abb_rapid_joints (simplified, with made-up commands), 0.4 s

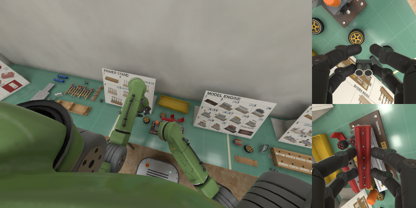R joints -50 -49 67 89 116 121 23, 342 -33 167, 36 -14 -92, -87 31 -39, 19, tips 18 -17 146, 18 17 146, -18 17 146, -18 -17 146. L joints -1 -42 82 69 56 -143 14, 401 190 192, -2 0 -100, -73 69 1, 10, tips 18 15 144, 18 -11 143, -18 -18 146, -18 18 146. Torso joints 820. Base. Camera 98 18 851, 50 13 -85, 26 -97 0
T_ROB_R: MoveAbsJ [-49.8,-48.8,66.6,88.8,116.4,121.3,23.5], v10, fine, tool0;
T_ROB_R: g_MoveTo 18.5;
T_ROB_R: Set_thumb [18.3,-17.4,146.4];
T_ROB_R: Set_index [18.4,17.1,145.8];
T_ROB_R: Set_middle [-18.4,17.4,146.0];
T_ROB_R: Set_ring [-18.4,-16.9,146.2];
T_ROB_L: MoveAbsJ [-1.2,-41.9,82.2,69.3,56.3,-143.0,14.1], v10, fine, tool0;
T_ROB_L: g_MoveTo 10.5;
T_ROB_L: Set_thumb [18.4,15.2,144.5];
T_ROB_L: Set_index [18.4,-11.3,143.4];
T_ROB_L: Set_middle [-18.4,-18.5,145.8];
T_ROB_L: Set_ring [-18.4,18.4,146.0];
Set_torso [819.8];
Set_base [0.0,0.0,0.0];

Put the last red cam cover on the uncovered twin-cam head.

T_ROB_R: MoveAbsJ [-58.8,-50.2,61.6,91.2,121.5,105.6,24.6], v150, fine, tool0;
T_ROB_R: g_MoveTo 4.1;
T_ROB_R: Set_thumb [18.3,-14.4,145.5];
T_ROB_R: Set_index [18.4,12.5,144.5];
T_ROB_R: Set_middle [-18.4,12.4,144.5];
T_ROB_R: Set_ring [-18.4,-11.9,144.8];
T_ROB_L: g_MoveTo 0.0;
T_ROB_L: Set_thumb [18.4,4.7,140.0];
T_ROB_L: Set_index [18.4,3.3,137.2];
T_ROB_L: Set_middle [-18.4,3.3,136.7];
T_ROB_L: Set_ring [-18.4,-3.7,137.0];
Set_base [0.0,0.2,0.0];
